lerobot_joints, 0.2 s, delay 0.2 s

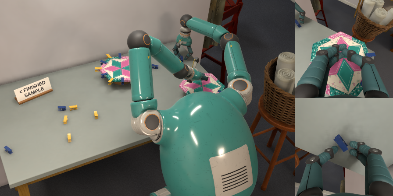R joints 123 58 -97 52 109 -83 -16, 677 -303 817, 0 0 -100, 82 57 0, 28, tips 0 -23 146, 12 22 147, -12 22 147. L joints 169 27 -116 123 19 -24 -133, 367 -225 921, 27 -76 -59, -90 -42 13, 0, tips 0 3 141, 12 -1 145, -12 -2 145. Torso joints 325. Base. Camera -889 784 2182, 65 -36 -67, -45 -89 5
{"right_j1.pos": 123.5, "right_j2.pos": 58.0, "right_j3.pos": -96.5, "right_j4.pos": 52.1, "right_j5.pos": 108.7, "right_j6.pos": -83.4, "right_j7.pos": -15.9, "right_grip.pos": 22, "right_thumb_x.pos": 0.0, "right_thumb_y.pos": -23.0, "right_thumb_z.pos": 145.5, "right_index_x.pos": 11.5, "right_index_y.pos": 21.7, "right_index_z.pos": 146.6, "right_middle_x.pos": -11.5, "right_middle_y.pos": 21.6, "right_middle_z.pos": 146.6, "left_j1.pos": 169.3, "left_j2.pos": 27.3, "left_j3.pos": -116.4, "left_j4.pos": 122.6, "left_j5.pos": 18.6, "left_j6.pos": -23.9, "left_j7.pos": -132.9, "left_grip.pos": 0, "left_thumb_x.pos": 0.0, "left_thumb_y.pos": 3.1, "left_thumb_z.pos": 141.2, "left_index_x.pos": 11.5, "left_index_y.pos": -1.4, "left_index_z.pos": 145.3, "left_middle_x.pos": -11.5, "left_middle_y.pos": -1.5, "left_middle_z.pos": 145.3, "t1.pos": 325.3, "forward.pos": 0.0, "left.pos": 0.0, "turn_left.pos": 0.0}

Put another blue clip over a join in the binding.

{"right_j1.pos": 123.4, "right_j2.pos": 58.0, "right_j3.pos": -96.5, "right_j4.pos": 52.0, "right_j5.pos": 108.7, "right_j6.pos": -83.5, "right_j7.pos": -15.9, "right_grip.pos": 14, "right_thumb_x.pos": 0.0, "right_thumb_y.pos": -18.1, "right_thumb_z.pos": 145.5, "right_index_x.pos": 11.5, "right_index_y.pos": 16.7, "right_index_z.pos": 146.6, "right_middle_x.pos": -11.5, "right_middle_y.pos": 16.6, "right_middle_z.pos": 146.6, "left_j1.pos": 169.3, "left_j2.pos": 27.2, "left_j3.pos": -116.4, "left_j4.pos": 122.6, "left_j5.pos": 18.6, "left_j6.pos": -23.9, "left_j7.pos": -132.9, "left_grip.pos": 0, "left_thumb_x.pos": 0.0, "left_thumb_y.pos": 7.6, "left_thumb_z.pos": 143.5, "left_index_x.pos": 11.5, "left_index_y.pos": -4.4, "left_index_z.pos": 146.3, "left_middle_x.pos": -11.5, "left_middle_y.pos": -4.2, "left_middle_z.pos": 146.1, "t1.pos": 325.3, "forward.pos": 0.0, "left.pos": 0.0, "turn_left.pos": 0.0}
